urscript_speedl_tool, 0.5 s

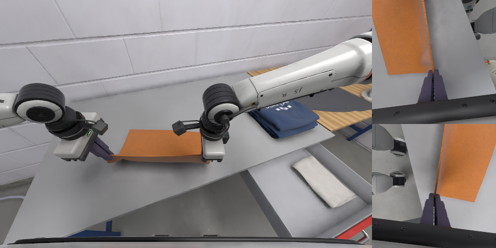R 66 411 213, 0 100 9, 0 -9 100, 4. L -281 412 215, 0 100 8, 0 8 -100, 3. Base. Head 0 48. Camera 1329, 0 74 67, 100 0 0

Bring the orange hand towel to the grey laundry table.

speedl(in_tool([-0.003, 0.054, -0.015, 0.11, 0.00, 0.02]), a=5) # right
rq_move(244) # right
speedl(in_tool([0.004, -0.085, -0.014, -0.10, 0.00, 0.02]), a=5) # left
rq_move(254) # left
set_base([0.000, 0.000, 0.000])
set_head([0.00, 0.00])
